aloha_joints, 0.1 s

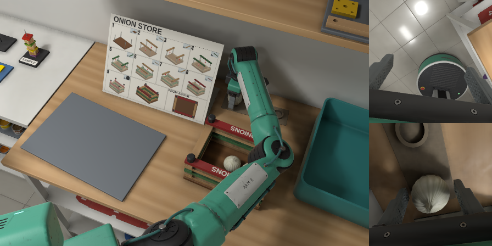R joints 54 65 -41 58 -110 95 124, 579 -720 35, 0 0 -100, -67 74 0, 70. L joints 100 42 -89 88 97 -98 47, 646 251 211, 0 0 -100, 0 -100 0, 110. Torso joints 617. Base. Camera -114 -180 1060, 52 -25 -81, -40 -91 2
[1.738, 0.738, -1.548, 1.541, 1.690, -1.708, 0.813, 1.00, 0.935, 1.141, -0.717, 1.011, -1.921, 1.653, 2.157, 0.63, 0.617, 0.000, 0.000, 0.000]

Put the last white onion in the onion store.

[1.738, 0.738, -1.548, 1.541, 1.690, -1.708, 0.813, 1.00, 0.937, 1.140, -0.718, 1.009, -1.922, 1.656, 2.156, 0.61, 0.617, 0.000, 0.000, 0.000]
